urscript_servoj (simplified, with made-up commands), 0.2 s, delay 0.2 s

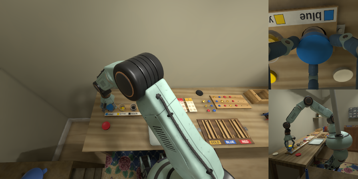R joints -36 43 89 -7 41 -8, 432 337 63, 1 0 -100, 64 77 1, 53, tips 0 -33 146, 32 18 146, -30 17 146. Torso joints 271. Base. Camera 47 201 734, 61 -7 -79, -12 -99 0
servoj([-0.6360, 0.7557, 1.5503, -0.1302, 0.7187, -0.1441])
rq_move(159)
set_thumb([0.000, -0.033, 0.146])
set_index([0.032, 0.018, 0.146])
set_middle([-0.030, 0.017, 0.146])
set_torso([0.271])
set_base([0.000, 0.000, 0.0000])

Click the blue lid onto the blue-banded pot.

servoj([-0.6359, 0.7567, 1.5504, -0.1307, 0.7174, -0.1435])
rq_move(132)
set_thumb([0.000, -0.042, 0.146])
set_index([0.038, 0.022, 0.146])
set_middle([-0.036, 0.021, 0.146])
